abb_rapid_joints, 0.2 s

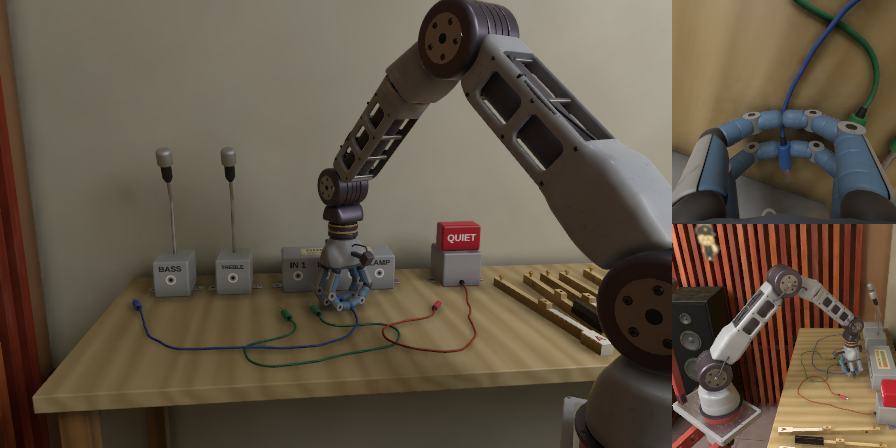R joints 29 41 95 0 45 -90, 834 -289 -3, -1 0 -100, 48 88 0, 0, tips 18 -7 130, 18 6 130, -18 12 129, -18 -12 129. Torso joints 314. Base. Camera 422 625 396, 41 -88 -22, -91 -42 0
MoveAbsJ [28.8,40.9,94.7,-0.3,44.8,-89.9], vmax, fine, tool0;
g_MoveTo 0.0;
Set_thumb [18.3,-7.5,130.4];
Set_index [18.4,5.8,130.5];
Set_middle [-18.4,11.8,129.1];
Set_ring [-18.4,-12.2,128.8];
Set_torso [314.1];
Set_base [0.0,0.0,0.0];

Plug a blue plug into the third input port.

MoveAbsJ [29.0,39.9,94.7,-0.3,45.8,-87.5], vmax, fine, tool0;
Set_thumb [18.4,10.5,116.1];
Set_index [18.4,-21.0,107.9];
Set_middle [-18.4,-13.1,111.2];
Set_ring [-18.4,13.3,110.4];
Set_base [-0.1,0.1,0.0];
